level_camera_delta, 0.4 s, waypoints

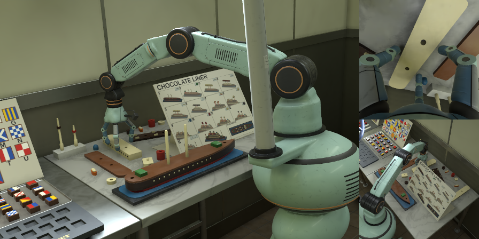R -276 574 1572, 0 100 0, -84 0 -54, 88, tips 0 -52 147, 45 26 147, -45 26 147. Base. Camera 1430, -2 30 95, 100 6 0

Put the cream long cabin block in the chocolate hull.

R500511500500500500501t500500500i501500500m500500500
